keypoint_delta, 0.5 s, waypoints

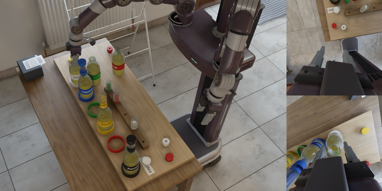R -321 1280 1294, -16 99 -5, -28 0 96, 60. L 293 1142 844, -20 98 -3, -17 -1 99, 60. Base. Camera 1478, 3 77 64, 100 -4 0

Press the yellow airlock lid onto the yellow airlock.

R478449515488498500493497501 L501500500 B500500500
